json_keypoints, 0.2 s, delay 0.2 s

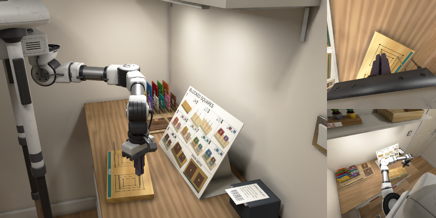R 384 -561 89, 0 0 -100, -96 -27 0, 3. Base. Camera -34 -1385 702, 49 78 -38, 85 -53 0
{"arm": {"points": [384.5, -561.2, 209.4, 395.3, -557.6, 89.4, 373.0, -563.9, 89.4]}, "base": [0.0, 0.0, 0.000]}

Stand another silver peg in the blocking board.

{"arm": {"points": [384.4, -560.3, 202.2, 393.9, -557.1, 82.2, 374.5, -562.7, 82.3]}, "base": [-0.3, 0.0, 0.000]}
